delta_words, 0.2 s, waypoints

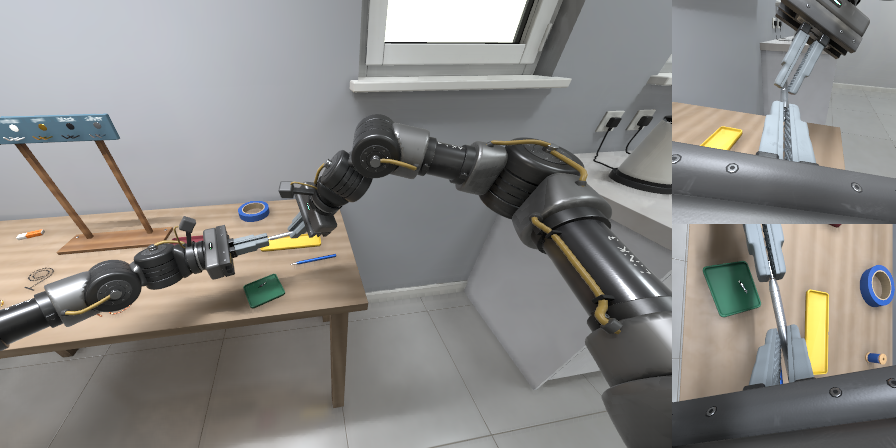R -99 354 463, -57 78 25, -34 -50 79, 9. L -170 364 439, 92 0 39, 38 21 -90, 4. Camera 517, 0 58 81, 100 0 0

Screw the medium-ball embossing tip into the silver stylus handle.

R right 0 close 9 L right 0 tipaway 29 tipleft 12 close 4
